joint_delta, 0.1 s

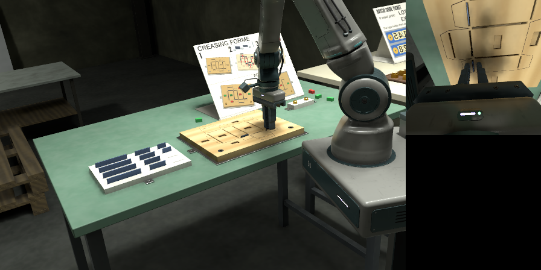R joints 28 24 -42 136 34 30 -118, 206 -311 35, 1 0 -100, 36 -93 0, 16. Torso joints 519. Base. Camera 554 857 517, -10 -92 -38, -98 15 -10

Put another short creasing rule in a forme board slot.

R483489485498483511519500 B500500500
